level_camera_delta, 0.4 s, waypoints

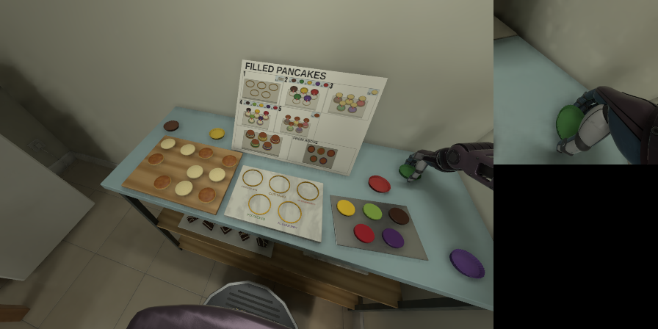R 546 491 372, 0 100 0, 44 0 90, 60, tips 13 3 105, 18 75 105, 3 76 105, -10 75 102, -23 77 91. Base. Camera 505, 0 77 63, 100 0 0

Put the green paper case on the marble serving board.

R500496500500500500484t500503500i500497500m500497500r500494500l500495501
